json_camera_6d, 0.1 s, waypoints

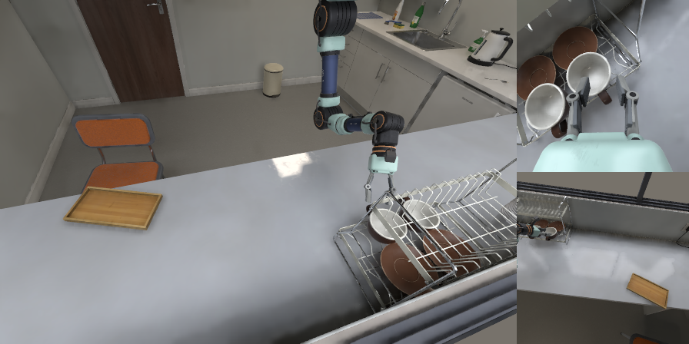R 367 83 702, -12 99 -3, -96 -11 26, 45. Base. Camera 710, 4 -68 -73
{"arm": {"position": [0.367, 0.083, 0.702], "rotation": [-0.252, -0.057, -0.966, -0.961, -0.107, 0.256], "gripper": 0.045}, "base": [0.000, 0.000, 0.000]}

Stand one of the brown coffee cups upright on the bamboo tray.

{"arm": {"position": [0.356, 0.117, 0.710], "rotation": [-0.252, -0.055, -0.966, -0.960, -0.109, 0.257], "gripper": 0.045}, "base": [0.001, 0.000, 0.000]}
